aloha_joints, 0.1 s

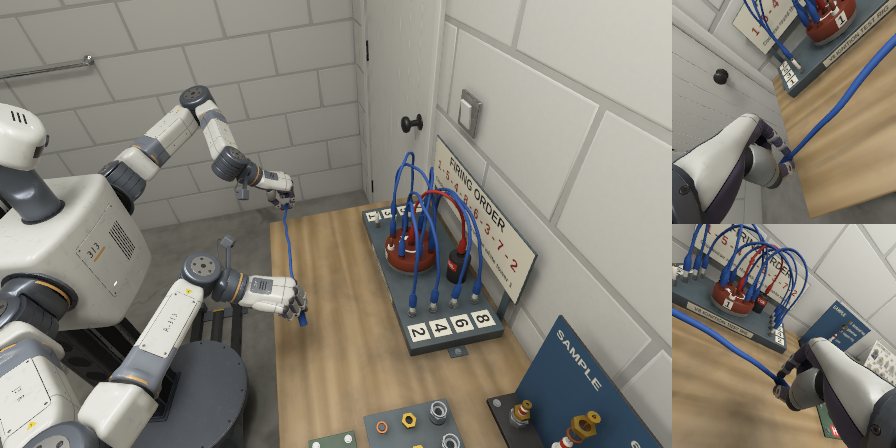R joints 97 47 -95 127 38 -82 91, 552 -136 942, 33 3 -95, 94 -8 32, 2, tips 14 34 124, 18 58 126, 6 45 63, -10 43 55, -22 42 51. L joints 115 59 -113 131 57 -83 84, 493 256 919, 4 16 -99, -98 -20 -7, 1, tips 14 -34 124, 17 -56 125, 7 -45 63, -10 -43 56, -22 -42 51. Torso joints 578. Base. Camera 682 -582 1580, -4 74 -67, 99 -3 -10
[2.012, 1.026, -1.974, 2.280, 0.996, -1.455, 1.457, 0.02, 0.014, -0.034, 0.124, 0.017, -0.056, 0.125, 0.007, -0.045, 0.063, -0.010, -0.043, 0.056, -0.022, -0.042, 0.051, 1.686, 0.821, -1.654, 2.222, 0.659, -1.423, 1.595, 0.02, 0.014, 0.034, 0.124, 0.018, 0.058, 0.126, 0.006, 0.045, 0.063, -0.010, 0.043, 0.055, -0.022, 0.042, 0.051, 0.578, 0.000, 0.000, 0.000]

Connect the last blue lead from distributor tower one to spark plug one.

[2.000, 1.058, -1.921, 2.216, 1.027, -1.347, 1.452, 0.00, 0.019, -0.046, 0.120, 0.018, -0.044, 0.120, 0.007, -0.046, 0.062, -0.011, -0.043, 0.056, -0.022, -0.042, 0.051, 1.659, 0.790, -1.594, 2.178, 0.615, -1.408, 1.719, 0.00, 0.017, 0.049, 0.119, 0.018, 0.042, 0.120, 0.006, 0.045, 0.063, -0.010, 0.043, 0.055, -0.022, 0.041, 0.051, 0.578, 0.000, 0.000, 0.000]
